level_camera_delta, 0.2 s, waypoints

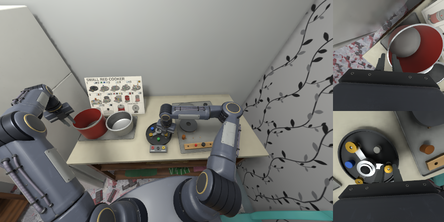R -1 653 388, 0 100 0, 93 0 -36, 22. L -574 539 398, 0 100 -1, 67 0 74, 18. Base. Head -14 47. Camera 1504, 0 74 68, 100 0 0

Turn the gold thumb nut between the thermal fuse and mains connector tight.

R500500501500501500516 L499500500 B500499500
